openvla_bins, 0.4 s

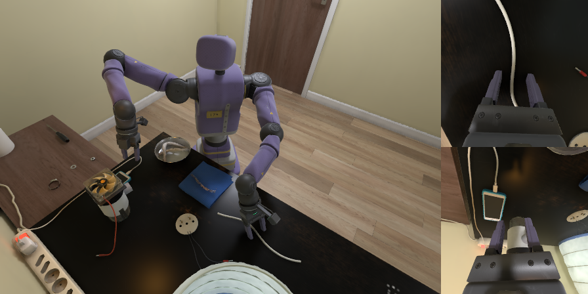R -322 33 838, -8 85 52, 99 14 -9, 35. L 119 276 766, 24 91 33, -85 36 -38, 43. Camera 758, 3 -70 -72

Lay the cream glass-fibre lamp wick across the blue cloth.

128 128 128 128 128 128 130 129 130 130 128 128 128 162
